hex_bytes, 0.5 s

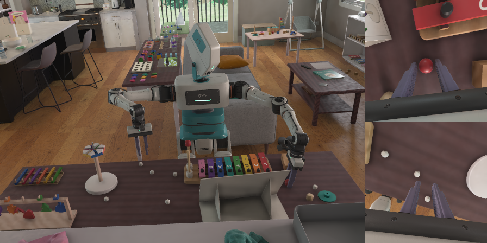R -284 941 1524, 0 100 0, -98 0 -18, 29. L 477 1071 1361, -14 99 1, 5 0 100, 44. Base. Camera 1830, -3 45 89, 100 7 0

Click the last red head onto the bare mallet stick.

800800800800800800C61820801757800800800D0F800800800
